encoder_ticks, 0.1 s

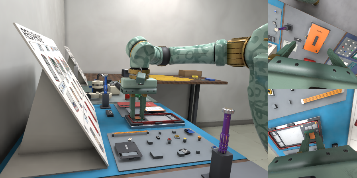R joints 99 55 -80 106 -133 114 -70, 543 -282 27, -1 0 -100, 99 -14 -1, 22. L joints 138 44 -95 97 159 -128 101, 535 224 234, 0 0 -100, 0 100 0, 110. Torso joints 143. Base. Camera 807 268 221, -40 -90 -18, -91 40 5
3177,2679,1135,3253,540,3347,1257,22,3620,2547,968,3154,3855,588,3196,110,143,0,0,2048

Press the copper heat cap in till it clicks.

3185,2679,1135,3254,542,3355,1254,22,3620,2547,968,3154,3855,588,3196,110,143,0,0,2048
